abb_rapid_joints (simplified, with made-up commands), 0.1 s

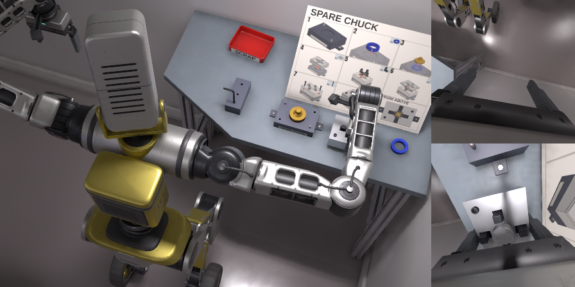R joints 121 92 -118 96 -91 93 -84, 348 -520 33, 0 0 -100, 100 -3 0, 87. L joints 14 115 16 118 127 -103 33, 278 352 234, 0 0 -100, 0 100 0, 110. Torso joints 302. Base. Camera -487 -399 1408, 44 17 -88, 31 -95 -2
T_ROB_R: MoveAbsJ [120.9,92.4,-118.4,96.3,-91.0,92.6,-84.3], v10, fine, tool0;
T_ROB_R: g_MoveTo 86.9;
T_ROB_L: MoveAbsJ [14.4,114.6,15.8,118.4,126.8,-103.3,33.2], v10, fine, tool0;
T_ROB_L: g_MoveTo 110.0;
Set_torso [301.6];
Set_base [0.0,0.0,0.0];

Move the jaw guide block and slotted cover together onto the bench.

T_ROB_R: MoveAbsJ [119.9,92.7,-118.6,96.9,-91.3,91.4,-84.0], v60, fine, tool0;
T_ROB_R: g_MoveTo 76.9;
T_ROB_L: MoveAbsJ [14.8,114.2,15.5,118.5,126.5,-103.5,33.2], v20, fine, tool0;
Set_base [-0.1,0.0,0.0];
